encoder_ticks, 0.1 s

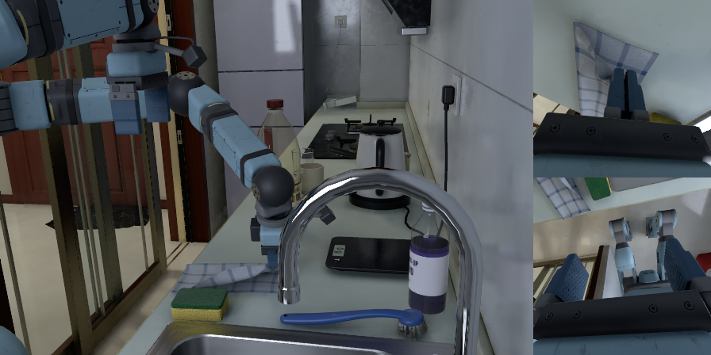R joints 106 6 -84 89 -74 98 -95, 504 86 375, 0 0 -100, 0 -100 0, 94. L joints 91 33 -111 83 85 -83 59, 666 274 62, -4 27 -96, 14 -95 -27, 2. Torso joints 251. Camera 863 -635 495, -22 94 -27, 98 22 -4
3257,2111,1096,3059,1208,3163,971,94,3086,2423,780,2992,3020,1102,2725,2,251

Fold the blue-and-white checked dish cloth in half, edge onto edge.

3257,2111,1096,3060,1208,3162,972,94,3065,2403,782,2961,3011,1114,2721,2,251
